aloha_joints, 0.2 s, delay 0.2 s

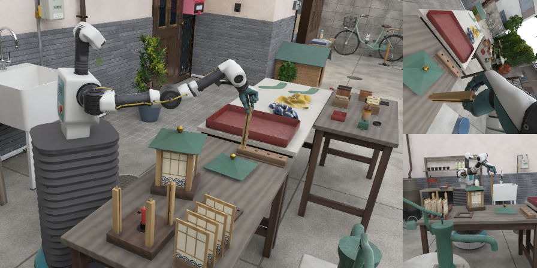R joints 95 21 34 21 -88 -57, 698 -435 1157, 21 -27 -94, 81 59 2, 18, tips 15 30 124, 24 64 125, 6 63 126, -10 38 59, -21 40 54. Torso joints 293. Base. Camera -373 -1767 1758, 48 78 -40, 87 -49 8
[1.666, 0.359, 0.588, 0.363, -1.529, -0.998, 0.19, 0.015, 0.030, 0.124, 0.024, 0.064, 0.125, 0.006, 0.063, 0.126, -0.010, 0.038, 0.059, -0.021, 0.040, 0.054, 0.293, 0.000, 0.000, 0.000]

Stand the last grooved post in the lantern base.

[1.655, 0.369, 0.618, 0.374, -1.547, -0.995, 0.04, 0.016, 0.047, 0.119, 0.023, 0.056, 0.123, 0.006, 0.054, 0.122, -0.010, 0.038, 0.060, -0.021, 0.040, 0.054, 0.293, -0.012, -0.008, 0.002]
